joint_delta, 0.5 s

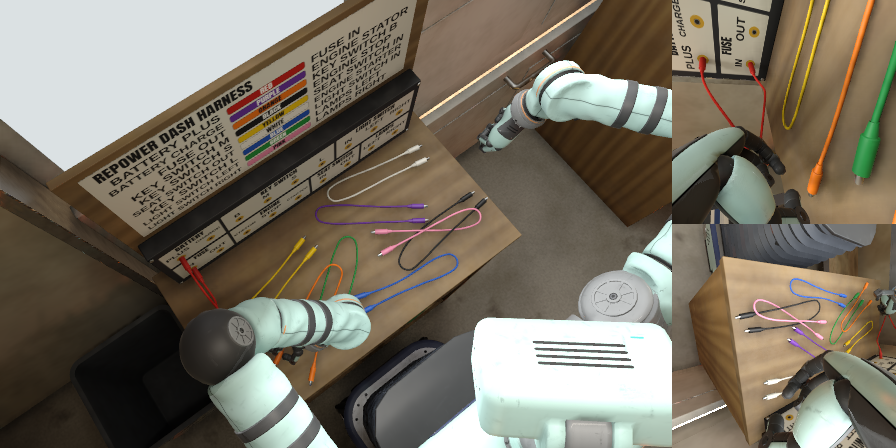R joints 60 104 -48 119 125 -69 -68, 459 -368 166, 56 -31 -77, -22 84 -50, 11, tips 14 23 90, 15 56 91, 5 37 62. L joints 119 32 -128 126 114 -106 163, 368 212 33, -29 54 -79, -88 -48 0, 10, tips 14 -23 90, 14 -56 91, 5 -36 62. Torso joints 207. Base. Camera 242 160 1075, 25 -18 -95, -60 -80 0

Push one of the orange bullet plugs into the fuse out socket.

R498498499499498502499499t500500500i500500500m500500501 L483493501487496492514501t500500500i500500500m500500500 T501
